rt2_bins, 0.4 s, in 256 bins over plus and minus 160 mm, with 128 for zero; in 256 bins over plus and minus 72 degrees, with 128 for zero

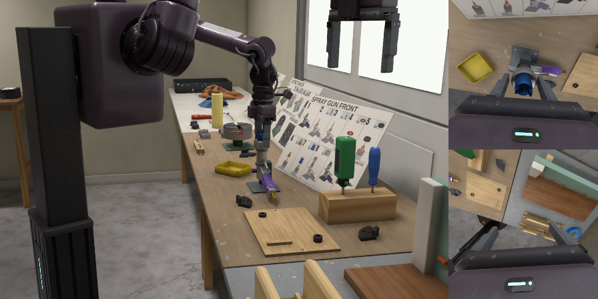R 304 -531 441, 0 0 -100, 0 -100 0, 110. L 531 21 156, 0 0 -100, -31 -95 0, 60. Base. Camera -362 -1087 505, 54 80 -26, 83 -56 -1

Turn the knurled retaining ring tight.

0 128 128 128 128 128 128 0 128 128 128 128 128 128 151 128 128 128
